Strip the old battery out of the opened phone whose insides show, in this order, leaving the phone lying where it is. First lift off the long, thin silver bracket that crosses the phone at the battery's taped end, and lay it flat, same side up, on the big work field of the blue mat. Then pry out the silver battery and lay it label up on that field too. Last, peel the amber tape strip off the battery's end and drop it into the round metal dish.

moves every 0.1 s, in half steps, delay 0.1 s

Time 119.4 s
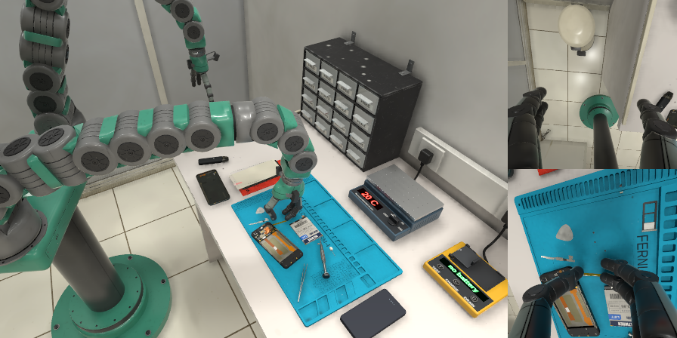C542 R509699414481598498591519537023t500479645i512520647m488518646e464610405 L440666543500600500549500413126t500575645i512426647m488426647e393554534

hold
Rm500501500 L501500496
L502502480499506496500
L503504460498514491500
L504506437497520487500
Rm500501501 L504506421495524485500
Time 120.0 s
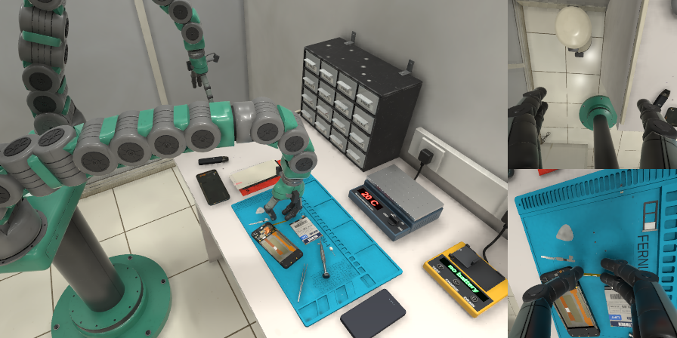C542 R509699414481598498591519537023t500479645i512520647m488518646e464610405 L441667538504600500544498410126t500575645i512426647m488426647e392554531

Rm500502501 L506506409496528483500
L504510400494532480500
L507510397493532478500
Rm500503501 L507508399493532478500
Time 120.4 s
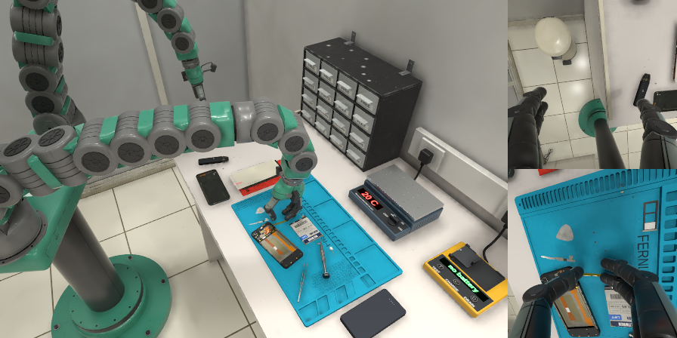C542 R509699414480598497591519537023t500479645i512520647m488518646e464610405 L442668522514599496527492404126t500575645i512426647m488426647e389553525

L507508399492532480500e486510480
L508510399492532480500e491514484
L507512397492534480500e496516481
Rm500504501 L507510399493534478500e501516478
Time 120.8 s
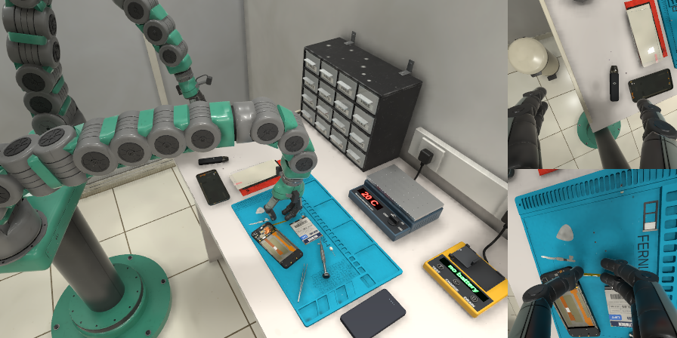C542 R509699414480598497591519537023t500479645i512520647m488519646e464610405 L444670501526596488504487401126t500575645i512426647m488426647e387554519

L509510397493532478500e505518477
L507510397492532480500
Rm500504502 L508510399492532480500
Rm500505502 L508510399493534478500
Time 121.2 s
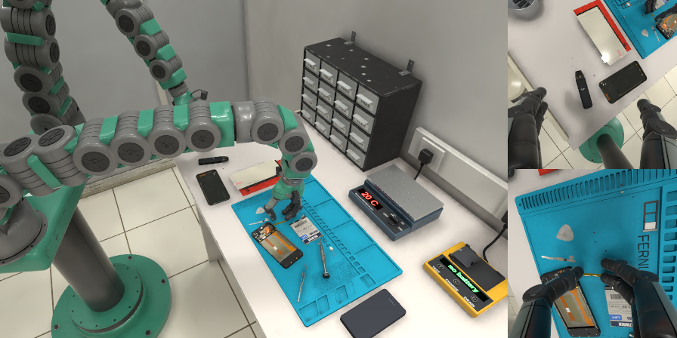C542 R509699414480598497591519537023t500479645i512520647m488519646e464610405 L445672480536591478479484403126t500575645i512426647m488426647e388557512

L507512399495534478500
L507512399494532480500
L509512397492532480500
Rm500506502 L508512399493534478500
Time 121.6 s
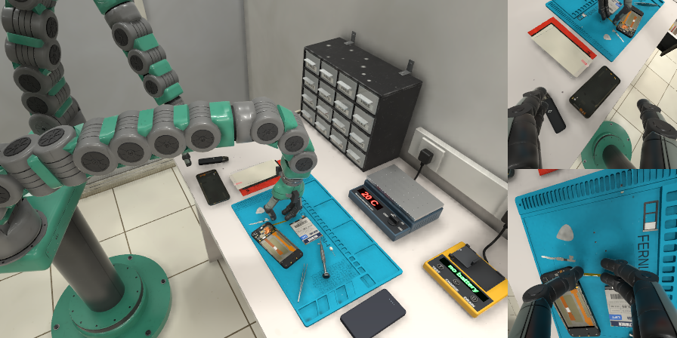C542 R509699414481598497591519537023t500479645i512520647m488519646e464610405 L447674456542584465453486413126t500575645i512426647m488426647e394562502

L510510400493534478500
L510508400493532478500e533530452
L511510398493532478500e537532445
Rm500507502 L511514398493532478500e539536445
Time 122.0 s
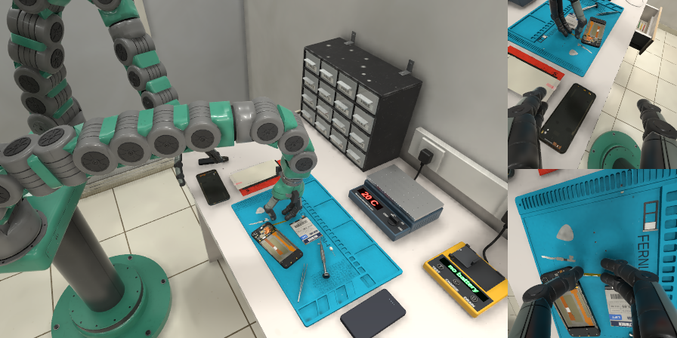C542 R509699414481598497591519537023t500479645i512520647m488519646e464610405 L449676436544576451433492426126t500575645i512426647m488426647e401568492

L516518401494532480500e544542449
L524520405494528480500
L530530404495518487500
L536538404
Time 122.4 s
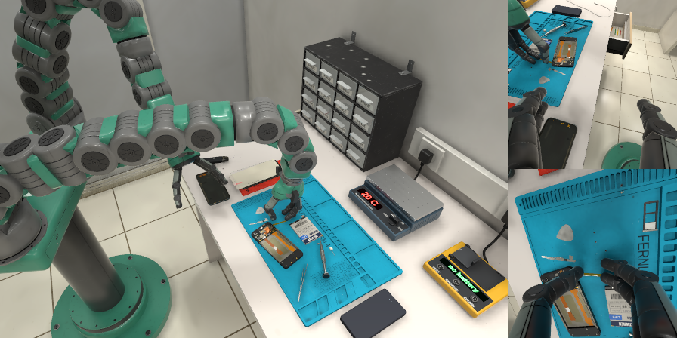C542 R509699414481598497591519537023t500479645i512520647m488519646e464610405 L452678418542569441420498440126t500575645i512426647m488426647e408574484

Rm500508502 L544540405
L547544412
L544540422e530542412
L540538431
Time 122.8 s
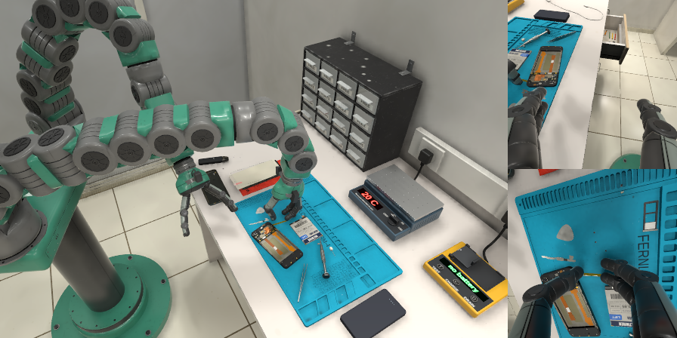C542 R509699414481598497591519537023t500479645i512520647m488519646e464610405 L460686399541567439417499444126t500575645i512426647m488426647e417584467

L534530442
Rm500509502 L530526451
L521522464
L516514473
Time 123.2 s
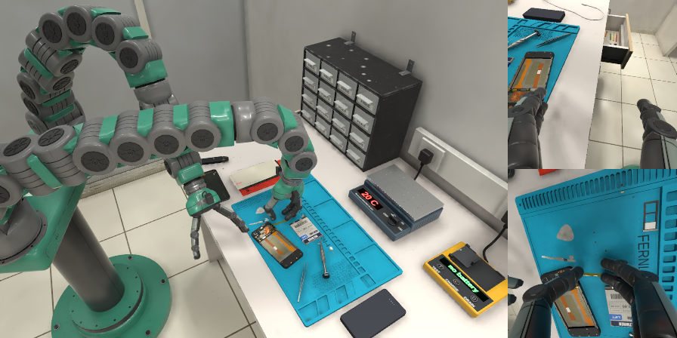C542 R509699414481598497591519537024t500479645i512520647m488519646e464610405 L468694385541567438418499443126t500575645i512426647m488426647e422593454

L509508486
Rm500509503
hold
hold
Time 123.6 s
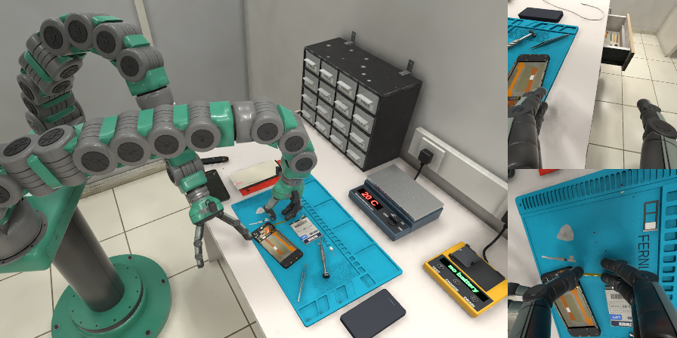C542 R509699414480598497591519537024t500479645i512520647m488519646e464610405 L469695383542567439418500443126t500575645i512426647m488426647e422594452

L505508503
R502506500 L511514507
Rm500510502 L512514509
L508510508
